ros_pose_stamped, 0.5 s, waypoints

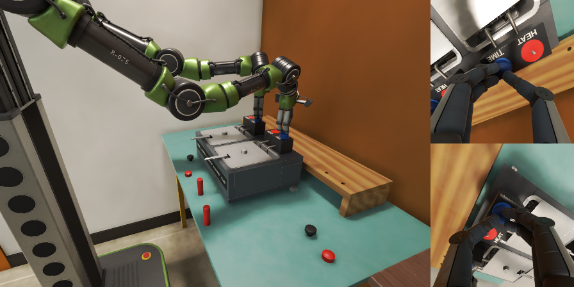R 756 -132 991, 1 0 -100, -81 -59 -1, 4, tips 0 -12 145, 12 9 144, -12 10 144. L 757 68 992, 1 1 -100, 59 81 1, 5, tips 0 9 144, 12 -13 147, -12 -12 147. Base. Camera 230 -802 1321, 30 85 -43, 94 -35 -3
right_pose: {position: {x: 0.7560, y: -0.1317, z: 0.9907}, orientation: {x: -0.891, y: 0.454, z: -0.005, w: 0.002}}
right_gripper: {position: 0.0043}
right_thumb: {thumb_x: 0.0000, thumb_y: -0.0121, thumb_z: 0.1447}
right_index: {index_x: 0.0115, index_y: 0.0089, index_z: 0.1442}
right_middle: {middle_x: -0.0115, middle_y: 0.0096, middle_z: 0.1442}
left_pose: {position: {x: 0.7574, y: 0.0679, z: 0.9919}, orientation: {x: 0.310, y: 0.951, z: 0.006, w: 0.004}}
left_gripper: {position: 0.0048}
left_thumb: {thumb_x: 0.0000, thumb_y: 0.0092, thumb_z: 0.1436}
left_index: {index_x: 0.0115, index_y: -0.0131, index_z: 0.1471}
left_middle: {middle_x: -0.0115, middle_y: -0.0124, middle_z: 0.1470}
base: {forward: 0.0000, left: 0.0000, turn_left: 0.000}

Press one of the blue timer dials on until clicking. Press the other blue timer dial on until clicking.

right_pose: {position: {x: 0.7448, y: -0.1814, z: 0.9981}, orientation: {x: -0.863, y: 0.505, z: 0.003, w: -0.001}}
right_gripper: {position: 0.0441}
right_thumb: {thumb_x: 0.0000, thumb_y: -0.0312, thumb_z: 0.1459}
right_index: {index_x: 0.0115, index_y: 0.0292, index_z: 0.1468}
right_middle: {middle_x: -0.0115, middle_y: 0.0299, middle_z: 0.1469}
left_pose: {position: {x: 0.7296, y: 0.0471, z: 1.0029}, orientation: {x: 0.194, y: 0.981, z: 0.001, w: -0.003}}
left_gripper: {position: 0.0460}
left_thumb: {thumb_x: 0.0000, thumb_y: 0.0324, thumb_z: 0.1458}
left_index: {index_x: 0.0115, index_y: -0.0296, index_z: 0.1460}
left_middle: {middle_x: -0.0115, middle_y: -0.0291, middle_z: 0.1464}
base: {forward: 0.0004, left: 0.0001, turn_left: 0.001}
